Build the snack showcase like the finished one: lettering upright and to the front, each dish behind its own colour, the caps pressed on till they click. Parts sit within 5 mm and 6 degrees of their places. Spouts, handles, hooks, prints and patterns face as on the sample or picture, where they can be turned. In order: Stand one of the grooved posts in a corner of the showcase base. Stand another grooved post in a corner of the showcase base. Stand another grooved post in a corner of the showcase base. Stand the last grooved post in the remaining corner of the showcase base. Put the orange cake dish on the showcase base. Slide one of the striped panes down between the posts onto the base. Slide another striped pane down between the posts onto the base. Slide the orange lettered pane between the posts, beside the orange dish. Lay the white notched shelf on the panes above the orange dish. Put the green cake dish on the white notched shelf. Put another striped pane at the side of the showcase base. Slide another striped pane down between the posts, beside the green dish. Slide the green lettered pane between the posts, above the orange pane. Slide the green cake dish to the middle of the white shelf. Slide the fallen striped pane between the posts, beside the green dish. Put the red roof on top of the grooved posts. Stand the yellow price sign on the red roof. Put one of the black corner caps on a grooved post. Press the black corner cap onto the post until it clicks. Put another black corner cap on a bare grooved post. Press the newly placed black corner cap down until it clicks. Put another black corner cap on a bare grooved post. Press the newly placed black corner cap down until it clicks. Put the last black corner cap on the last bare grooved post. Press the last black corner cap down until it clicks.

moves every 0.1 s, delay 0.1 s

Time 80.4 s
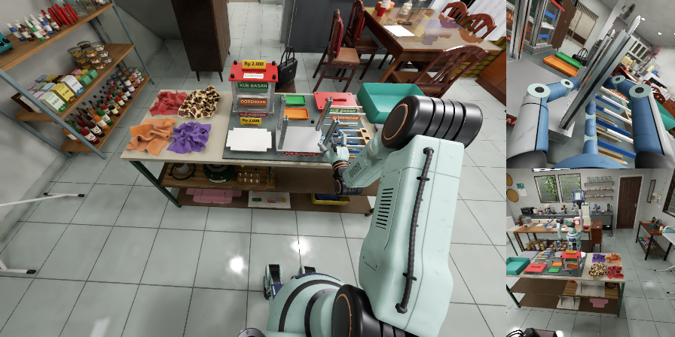C556 R584640384497498600600499503041t500472647i524514647m475514647e577556309

R500500484t500505498i493496497m508496497
R499500478t500502499i498498499m503499499
R498499476499500499500t500504498i495497498m505497498
R497498483496500496500t500499501i501500501m499500501
R496497491493500494500t500503500i496498499m504498499
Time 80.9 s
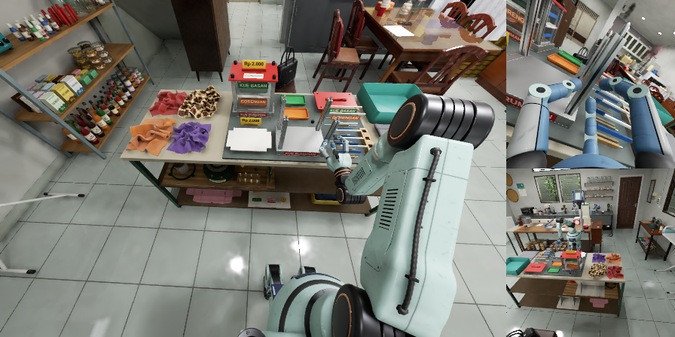C556 R583639374498503600600495503030t500476646i520511645m480511645e579553306

R492496495489499491500t500505499i493496498m507496498
R489494496487499488500t500501501i501500501m500500501
R487493495486499487500t500501500i499500500m501499500
R486493495486498487500t500497501i504503502m495503502
R486493495486497487500m497502501
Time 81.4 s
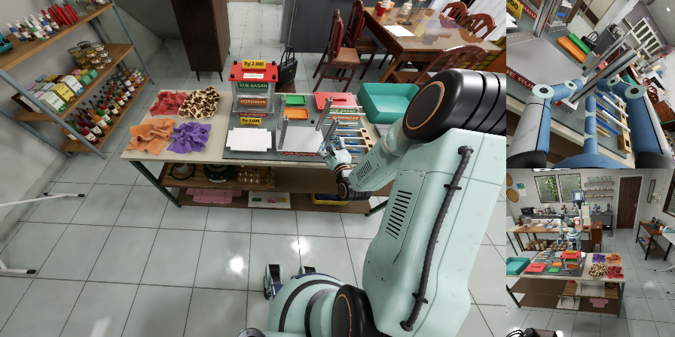C556 R576637371498527596596474509027t500478646i518511645m482510646e571537297

R486493495486496487500
R486493495487496487500
R486493495487495487500
R486493495487494488500
R485493495487494488500
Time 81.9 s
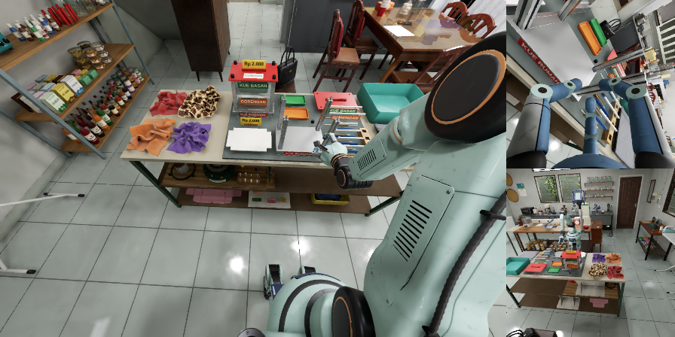C556 R569634368499547588587456524030t500477646i519512646m480512646e561524285

R484493495487493488500
R484493494487493488500
R484492494486492488500
R484492495486491489500
R484493495486491490500
